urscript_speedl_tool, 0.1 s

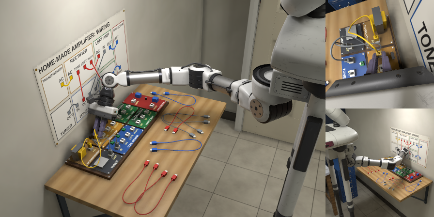R -290 905 1065, -26 80 -55, -90 0 43, 13. Base. Camera 959, -2 59 81, 100 3 0

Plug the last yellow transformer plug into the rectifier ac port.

speedl(in_tool([-0.015, 0.001, 0.032, 0.00, 0.00, 0.00]), a=5)
rq_move(255)
set_base([0.000, 0.000, 0.00])
